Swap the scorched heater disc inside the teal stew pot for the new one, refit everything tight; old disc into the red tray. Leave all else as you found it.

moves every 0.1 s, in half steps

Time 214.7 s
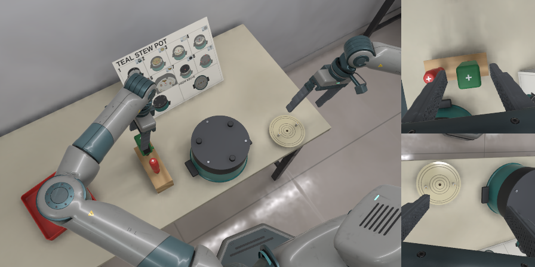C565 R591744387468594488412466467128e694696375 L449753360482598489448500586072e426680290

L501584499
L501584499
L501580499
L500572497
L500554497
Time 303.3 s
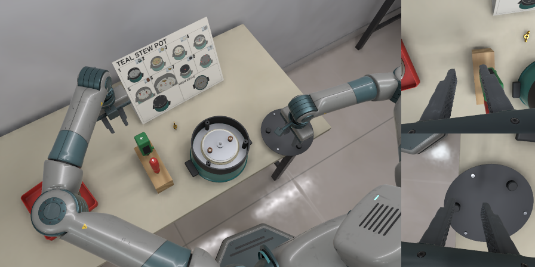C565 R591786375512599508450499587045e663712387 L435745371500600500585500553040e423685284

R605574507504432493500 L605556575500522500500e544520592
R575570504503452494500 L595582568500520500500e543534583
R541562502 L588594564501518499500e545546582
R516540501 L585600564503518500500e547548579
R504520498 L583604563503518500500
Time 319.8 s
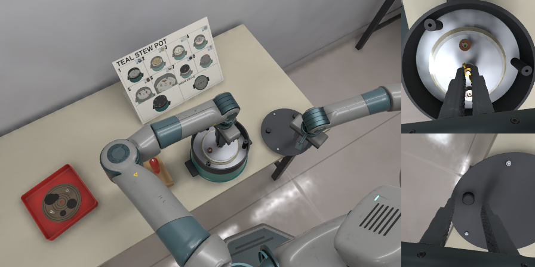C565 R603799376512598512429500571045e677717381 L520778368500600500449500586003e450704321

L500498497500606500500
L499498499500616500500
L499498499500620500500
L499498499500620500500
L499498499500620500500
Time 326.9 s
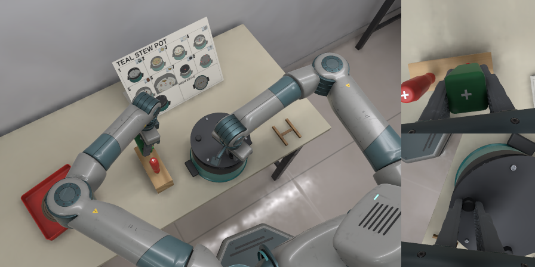C565 R531767352512599512428501569021e596696386 L449774361482598490449499586042e426692291

hold
hold
hold
hold
R504498498501500501500
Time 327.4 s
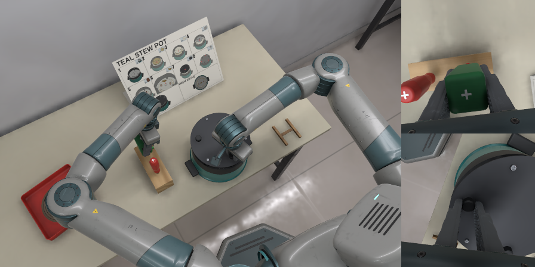C565 R531768352512599512428501569021e596696386 L449774360482598490449499586042e426692291

hold
R504496498
R504496498
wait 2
R503508500503500500500 L501476499
R503518500501500499500 L501450499
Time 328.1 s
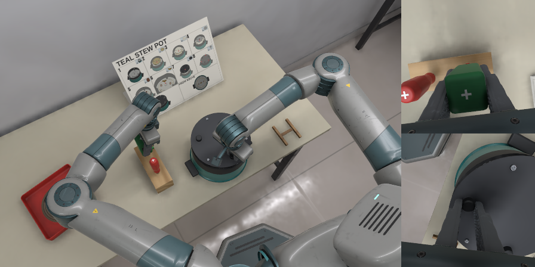C565 R531768352512599512428500569021e596696386 L449773360482598490449499586042e426692291

R504520498 L503418500
R504512498 L504400498
R500504500 L504386498
R496500504 L504384498
L504414498
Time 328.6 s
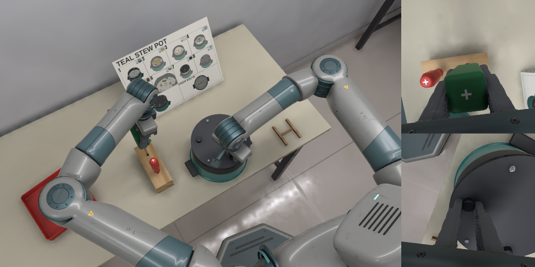C565 R531771352513598512428501569021e596698386 L449754360482598490449500586042e426683290

R499498501
R508498497
R517498494
R517498494
hold
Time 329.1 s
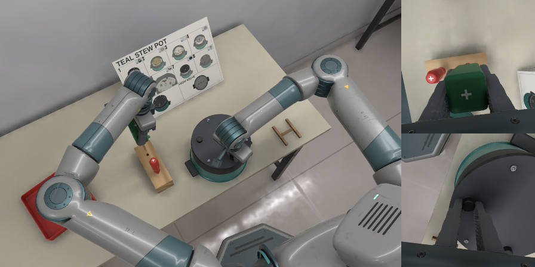C565 R532771352513598512428501569021e597698386 L449748360482598489449500586042e426681290

R498498496
R490498493
R488498492
R496496496
R504496504
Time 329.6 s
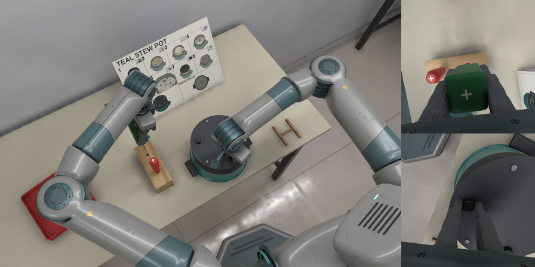C565 R530771351513598512428501569021e595698385 L449748360482598490449500586042e426681290

R510496512 L504494498
hold
R507498504
R504498493
R502498486503500500500
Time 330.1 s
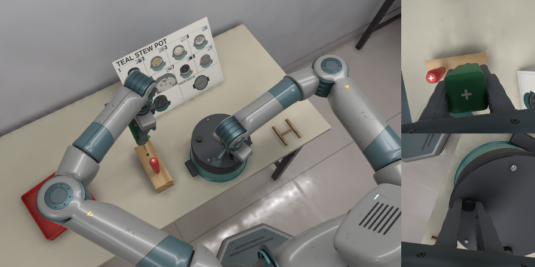C565 R532771352513598512428501569021e596698386 L449748360482598490449500586042e426681290

R502498486
hold
R503498500
R502498504
R500498506
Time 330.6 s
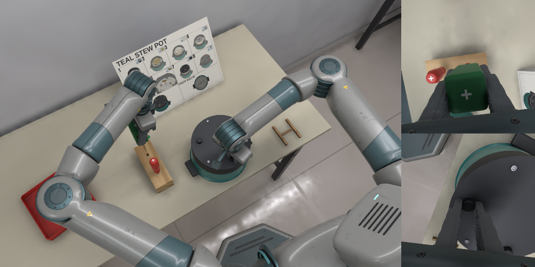C565 R531771351513598513428501569021e595698386 L449748360482598490449500586042e426681290

hold
hold
hold
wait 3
L507494498
hold
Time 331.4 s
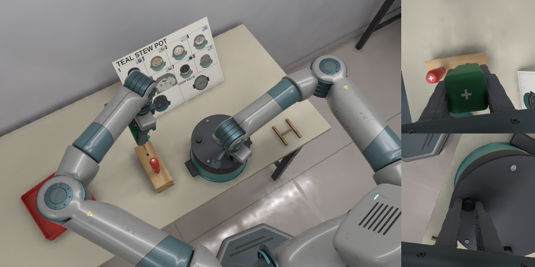C565 R531771352513598513428501569021e595698386 L449748360482598490449500586042e426681290

hold
hold
hold
R503500497
R503506497
R504510498
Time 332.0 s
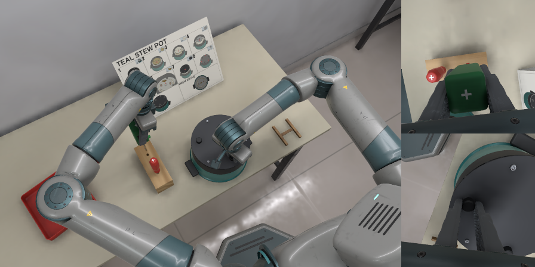C565 R531772352513598513428501569021e595699386 L450748360482598490449500586042e426681290

R503510500
hold
R501502499500500500523
hold
hold
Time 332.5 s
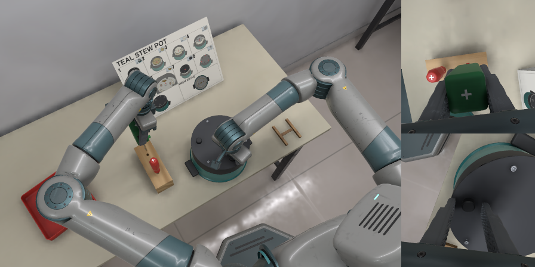C565 R531773352513598513428500569044e595700385 L450748360482598490449500586042e426681290

hold
hold
R504498498
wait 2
L507494498500506500500
R501486499 L528482499500530500500e505490507
R503472497 L552470499500560500500e507480510
R503440497 L571460500500580500500e509476511
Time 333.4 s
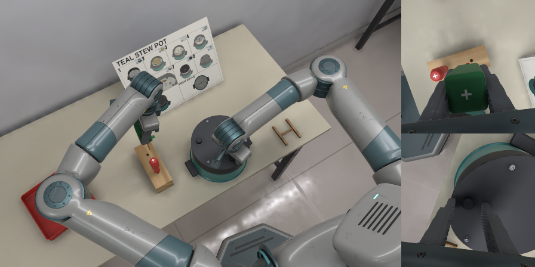C565 R531771352513598513428501569044e595698386 L455746361480598494469500595042e427679290

R503420497499502504528 L578458498500588500500e510478512
R496424499491514524500 L579456499500590500500e510478512
R489448498482528549500 L581458501499590499500
R484466499476540565500 L582458502499590499500
R482472499472544572500 L584458501499590501500
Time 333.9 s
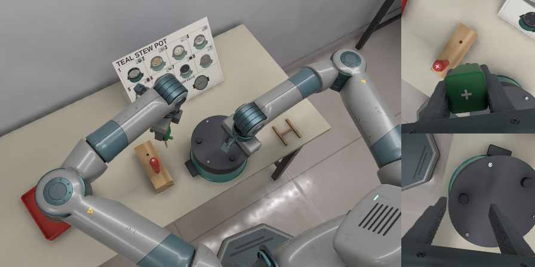C565 R529759351487599503441490580072e609696390 L471737361481598507535500594042e428674292

R480470501472544575500 L584458501500590500500
R477466501472544575500 L582458496500590500500
R479464502472544575500 L582462496499590499500e511488515
R480462504472544575500 L582468496500590500500e514488518
R482462508474544576500 L583478498500590500500e514494521
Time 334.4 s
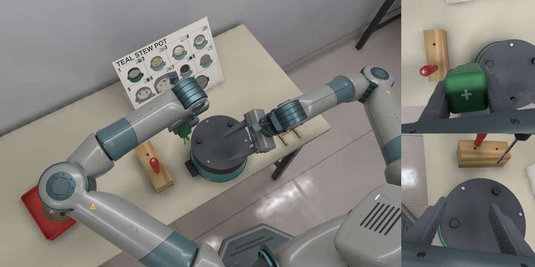C565 R524752352436577497479487597072e638716390 L489730361489598518586500551042e431671295

R483458509475542575500 L585486496500590500500e515502525
R486448512476538568500 L585492496500590500500e514508526
R486434515480532558500 L580494495500586500500e515508528
R485410522486522539500 L556496495500560500500e511508521
R486398525 L528496496499532499500e506504511
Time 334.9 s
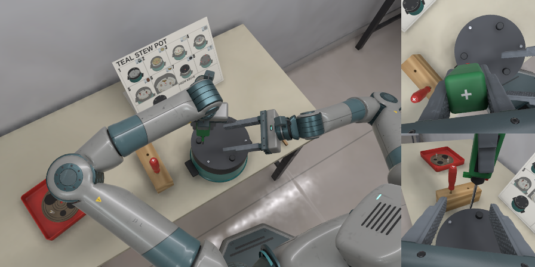C565 R521738356411545506506499600072e654738380 L504729361500598521600501495042e434672300

R488418519
hold
R497484500
hold
hold
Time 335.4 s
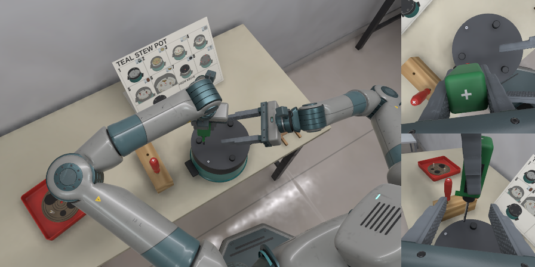C565 R519730358410544506507500600072e652733383 L505729361502598520600500492042e434672300

hold
hold
hold
R500500497 L500498497
hold
hold
R500498497
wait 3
R479510502
R455520505
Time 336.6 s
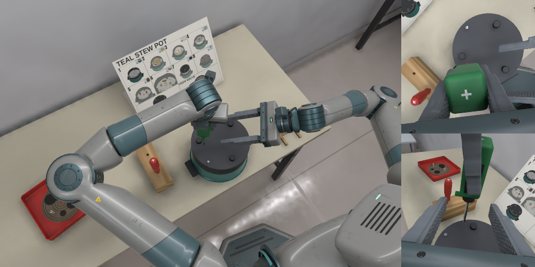C565 R518731358410544506507500600072e651734383 L505729361502598520600500493042e434672300

R437530507500502500500
R434532507e442526495
R439530507e447522495
R448524507e457516496
R468514508
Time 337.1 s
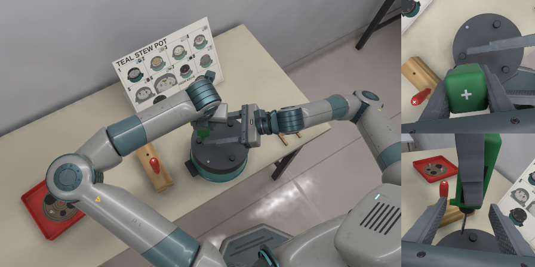C565 R505737360410544507508500600072e639739382 L504729361502598520600500493042e434672300

R485506513
R498502517
R504498517
R503498514
R504498504
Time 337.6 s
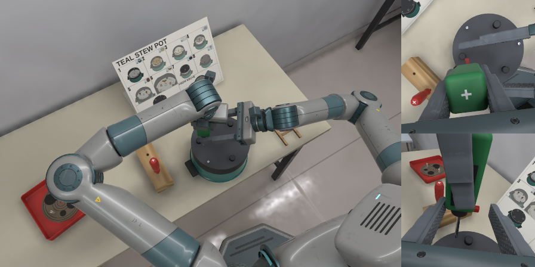C565 R503738363410544507508500600072e639739382 L504729361502598520600500493042e433672300

R507496490
R516490479
R539478476
R564466477 L504496493501500501500
R583460481e570468507 L516502471
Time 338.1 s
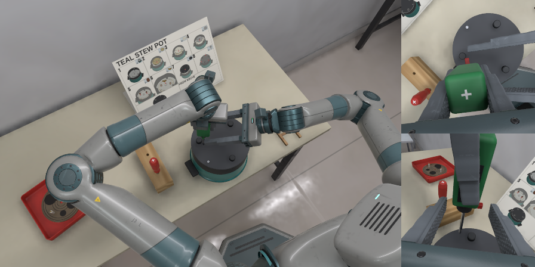C565 R508736360410544507508500600072e642738382 L504729361502598520600500493042e434672300

R590458488e585460508 L530508446
R593470523 L542514427
R592482562 L542514425
R592492592 L532510445
R592496604e636444473
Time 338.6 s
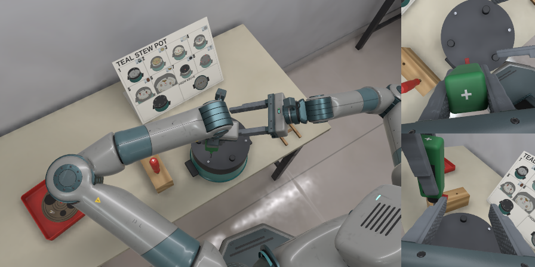C565 R527730368410544507508500600072e665729381 L511732349501598521600501493042e434672300

R592496606e625442468
R592496606e614444464
R591496605e596448463
R591498605
R591498605
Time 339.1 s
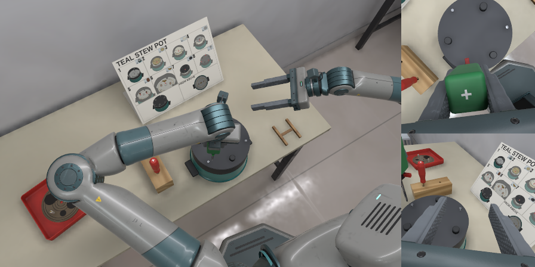C565 R546730391410544507508500600072e689717374 L512733348501598521600500493042e434672300

R585498600
R560496568
R531496534
hold
hold
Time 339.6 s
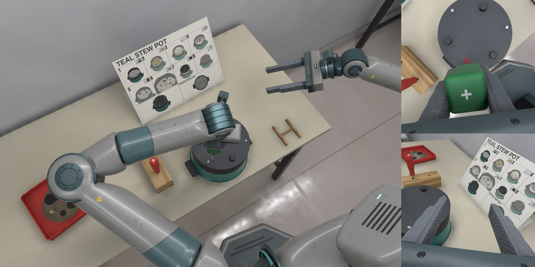C565 R558730405410544507508500600072e697715370 L512733348501598521600500493042e434672300

hold
hold
hold
L487504502
L475512507501500499500
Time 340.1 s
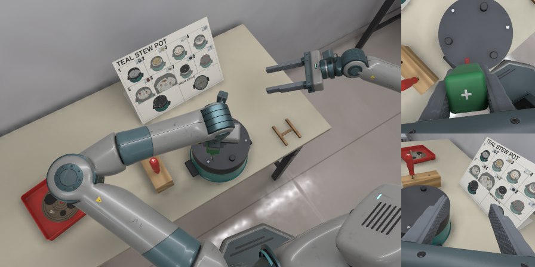C565 R558730405410544507508500600072e697715370 L511733348501598521600501492042e433672300

L475520507
L485524502
L496524499
L501522499
L501524499
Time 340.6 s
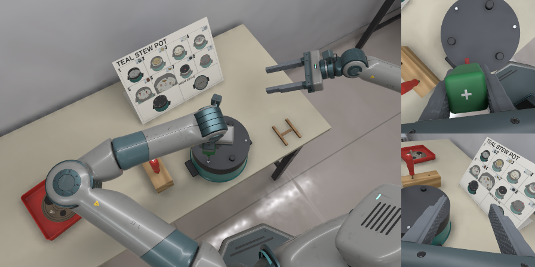C565 R558730405410544507508500600072e697715370 L509739349502598521600500493042e431677298

R500498497 L500524497e499514501
L501518496e499510501
L500516497e501508501
hold
hold
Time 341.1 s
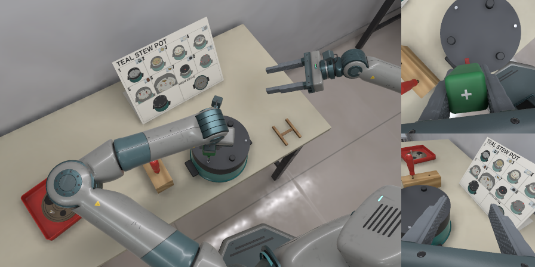C565 R558730405410544507508500600072e697715370 L509740349501598521600500493042e431677298

hold
hold
hold
L499516499
hold
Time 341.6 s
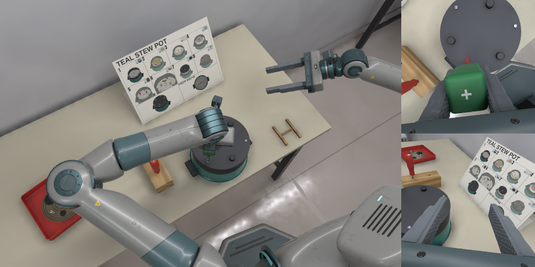C565 R558730405410544507508500600072e696715370 L509740349501598521600500493042e431677298

hold
hold
L499516499
hold
L500516500
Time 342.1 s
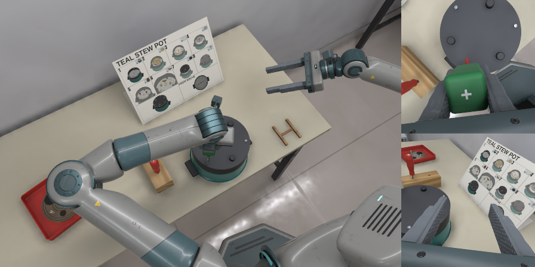C565 R558730405410544507508500600072e697715370 L509740349501598521600500493042e431677298

hold
L499516499
L499516499
hold
L500516497
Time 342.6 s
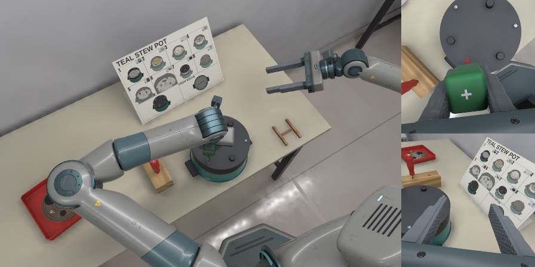C565 R558730405410544507508500600072e697715370 L509740349501598521600500493042e431677298

hold
L499518499
hold
hold
hold
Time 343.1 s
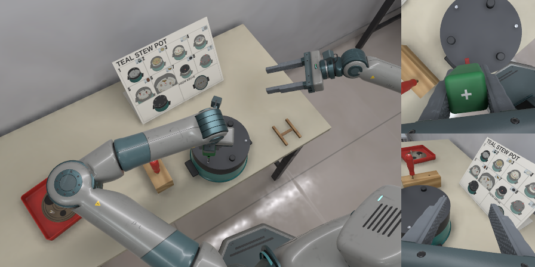C565 R558730405410544507508500600072e697715370 L509741349501598521600500494042e431678298

hold
hold
hold
hold
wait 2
L501508499
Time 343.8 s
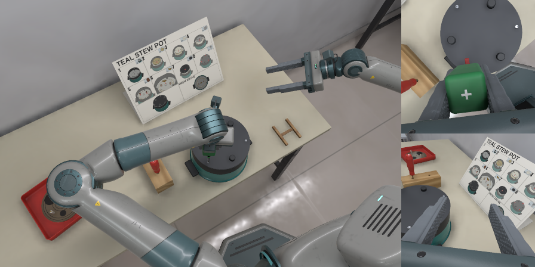C565 R558730405410544507508500600072e696715370 L509741349501598521600500495042e431678298

L501504499
L501500499501500501500
L500494497501496501500
L500484497
L500472497
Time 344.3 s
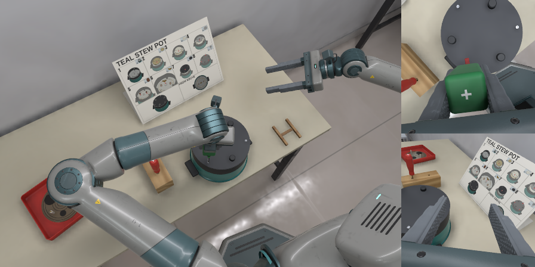C565 R558730405410544507508500600072e697715370 L509740349501598521600500496042e432677299

L500462497503502500500
L507464498501506499500
L535474515
L567484537500504500500e553482570
L591492551e576480594
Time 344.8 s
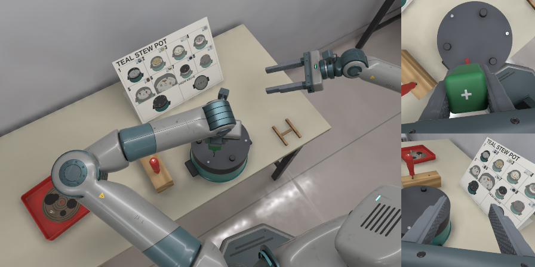C565 R558730405410544507508500600072e697715370 L515735353501598521600500493042e435673303

L603494556e586484598
L604494555e589488592
L603492554e590492585
L602492555e593494579
L596492552e588496570
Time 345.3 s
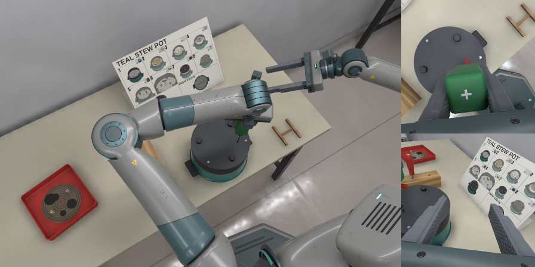C565 R558730405410544507508500600072e697715370 L537734366501598521600501493042e454670323

L567494537e563498547
L535496518e531500523
L509496502
hold
hold
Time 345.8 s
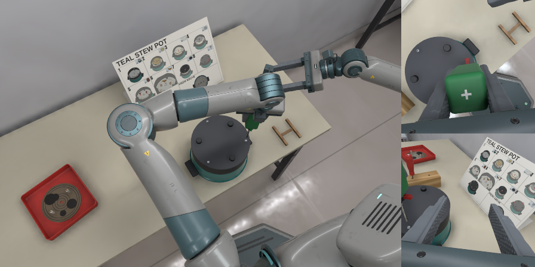C565 R558730405410544507508500600072e697715370 L544734370501598522600500493042e462669329

hold
hold
L500512497499500499500
L500524497
L499530499497500500500
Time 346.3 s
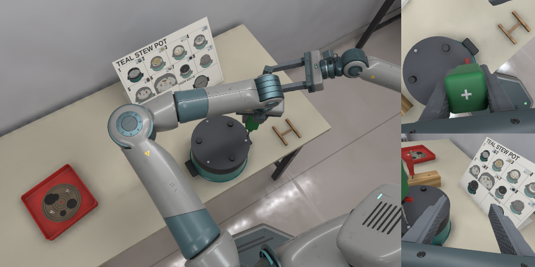C565 R558730405410544507508500600072e697715370 L544736370502598521600500493042e462671330

L497526497
L498524496
L498524496
L500518497
L500516497
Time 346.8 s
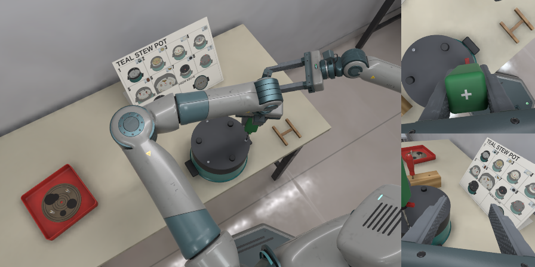C565 R558730405410544507508500600072e697715370 L544740370501598520600500493042e462673330

hold
hold
hold
hold
hold
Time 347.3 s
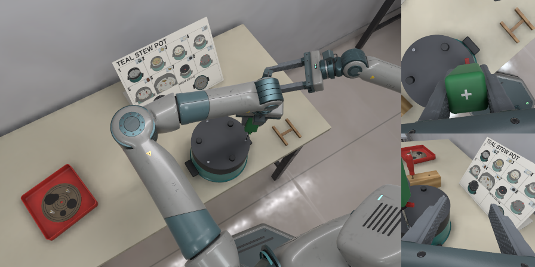C565 R558730405410544507508500600072e696715370 L544740370501598520600501493042e463674331

hold
hold
L497516497
hold
hold
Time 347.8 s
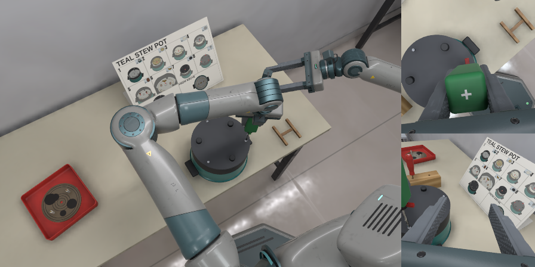C565 R558730405410544507508500600072e697715370 L544740370501598520600501493042e463674331

L499516499
hold
L500516497
hold
hold
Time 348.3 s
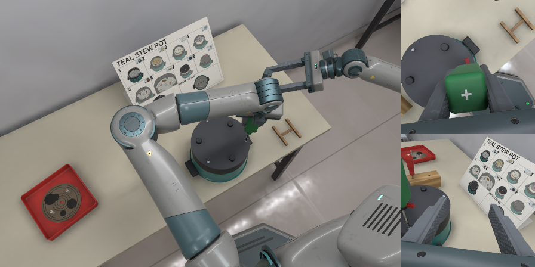C565 R558730405410544507508500600072e697715370 L544740370501598520600501493042e463674331

L497516497
hold
L499516499
hold
L500516497
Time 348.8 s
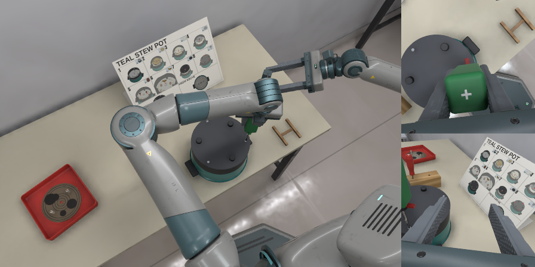C565 R558730405410544507508500600072e697715370 L544741370501598520600501493042e463674331

hold
hold
hold
L499514499500504497500
hold
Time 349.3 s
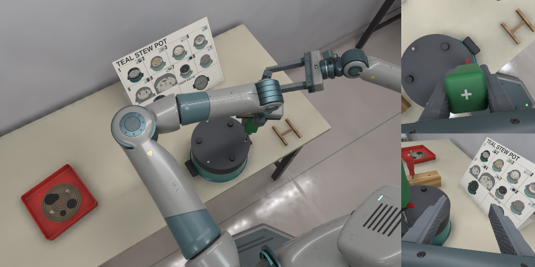C565 R558730405410544507508500600072e697715370 L544741370500598521600501495042e463674331

hold
hold
L499510499
L500504497
L500500497501500499500
